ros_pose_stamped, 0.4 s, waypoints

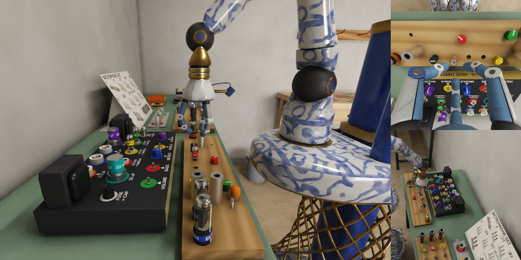R 397 14 129, 0 -1 -100, 51 86 0, 34, tips 0 -25 146, 22 13 146, -22 12 146. Base. Camera 435 577 318, -5 -95 -32, -100 5 1
pose: {position: {x: 0.3971, y: 0.0137, z: 0.1289}, orientation: {x: 0.263, y: 0.965, z: -0.003, w: 0.001}}
gripper: {position: 0.0340}
thumb: {thumb_x: 0.0000, thumb_y: -0.0250, thumb_z: 0.1464}
index: {index_x: 0.0216, index_y: 0.0125, index_z: 0.1462}
middle: {middle_x: -0.0218, middle_y: 0.0123, middle_z: 0.1461}
base: {forward: 0.0000, left: 0.0000, turn_left: 0.000}

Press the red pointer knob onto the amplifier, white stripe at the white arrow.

pose: {position: {x: 0.3467, y: 0.0300, z: 0.0706}, orientation: {x: 0.220, y: 0.975, z: -0.004, w: -0.004}}
gripper: {position: 0.0348}
index: {index_x: 0.0222, index_y: 0.0129, index_z: 0.1461}
middle: {middle_x: -0.0221, middle_y: 0.0124, middle_z: 0.1462}
base: {forward: 0.0000, left: -0.0001, turn_left: 0.000}
